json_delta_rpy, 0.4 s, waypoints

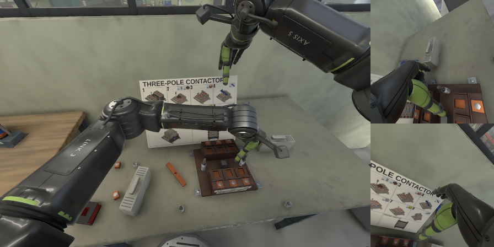R 580 -83 325, 0 0 -100, 100 0 0, 96, tips 15 -12 123, 21 106 124, 4 106 125, -13 107 122, -28 104 102. L 420 -195 109, 0 1 -100, -65 76 1, 72, tips 15 12 123, 15 -106 124, 6 -44 74, -10 -40 66, -21 -39 59. Base. Camera 106 6 534, 71 7 -70, 9 -100 0

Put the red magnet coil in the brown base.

{"right": {"position": {"x": 0.0, "y": -0.4, "z": 0.0}, "rotation": {"roll": -0.1, "pitch": -0.1, "yaw": 0.0}}, "left": {"position": {"x": -16.1, "y": 61.4, "z": 5.7}, "rotation": {"roll": 0.5, "pitch": -1.5, "yaw": -14.3}, "grip": 0.55, "thumb": {"thumb_x": 0.0, "thumb_y": -12.6, "thumb_z": 1.2}, "index": {"index_x": 0.0, "index_y": 11.1, "index_z": 1.8}, "middle": {"middle_x": 0.0, "middle_y": 0.0, "middle_z": -0.1}, "ring": {"ring_x": 0.0, "ring_y": -0.1, "ring_z": -0.1}, "little": {"little_x": 0.2, "little_y": 0.1, "little_z": -0.1}}, "base": {"forward": 0.0, "left": 0.1, "turn_left": 0.0}}
